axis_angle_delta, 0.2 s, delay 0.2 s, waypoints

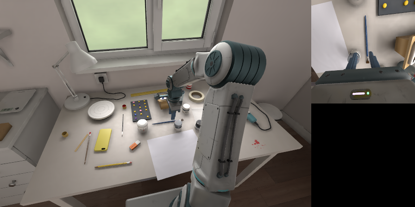R 523 -65 832, -1 0 -100, 100 0 -1, 35. Base. Head -11 42. Camera 5 134 1421, 72 -14 -67, -20 -98 0

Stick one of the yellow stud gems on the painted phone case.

position: 5.1 7.8 -2.0; rotation: 0.46 -0.88 0.12 0.5; gripper: 2.2
base: 0.0 0.0 0.0
